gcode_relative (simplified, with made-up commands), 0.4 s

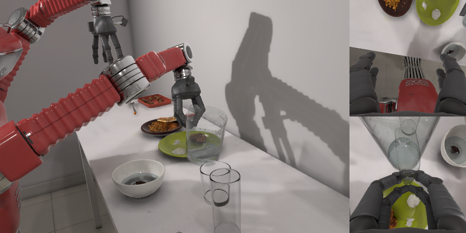R 657 -158 135, -18 -44 -88, -96 28 6, 0, tips 19 -6 144, 18 4 145, -18 6 145, -18 -3 145. L 504 94 340, 0 0 -100, 0 -100 0, 126, tips 18 74 147, 18 -74 147, -18 -74 147, -18 74 147. Camera 127 -946 483, 49 81 -32, 84 -53 -8

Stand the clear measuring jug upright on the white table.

T1 G91 G1 X18.3 Y-37.7 Z-33.6 A-9.4 B2.2 C7.2 S0.0
